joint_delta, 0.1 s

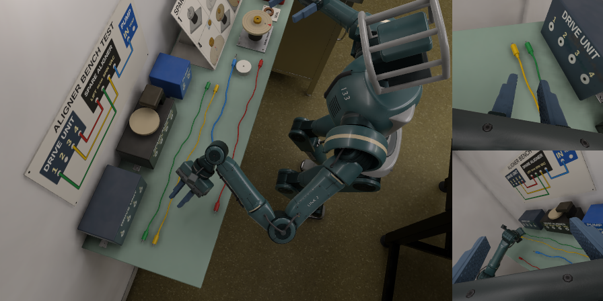R joints 80 31 -18 132 -108 83 59, 371 -64 398, 62 77 -13, 68 -62 -39, 110. L joints 49 57 -33 103 -163 105 72, 525 498 100, 41 69 -60, 87 -50 1, 29. Torso joints 316. Base. Camera 312 725 1229, 10 -36 -93, -95 -30 2

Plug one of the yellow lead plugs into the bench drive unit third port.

R502499500498501500500500 L574469414396492520557500
